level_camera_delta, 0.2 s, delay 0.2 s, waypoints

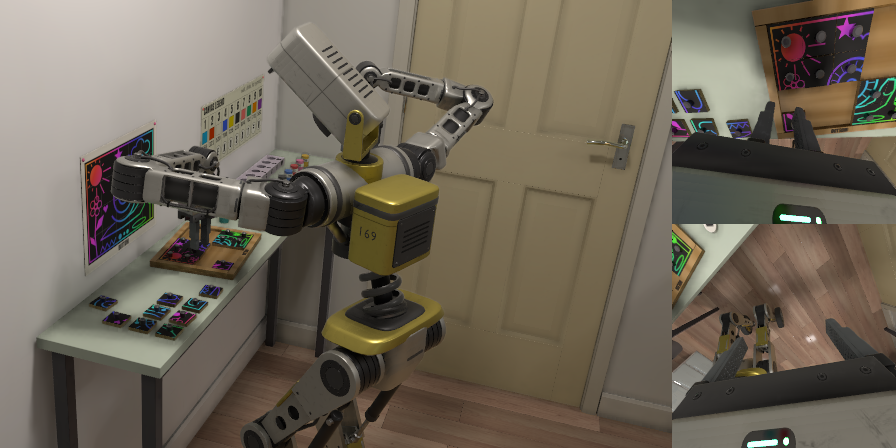R 119 648 1997, 0 100 0, 65 0 76, 110. L -260 828 1759, 0 100 1, 51 0 86, 26. Base. Camera 904, 3 39 92, 100 -9 0

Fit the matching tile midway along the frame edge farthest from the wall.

R500500500500500500500 L470500390499458500500 B500500500
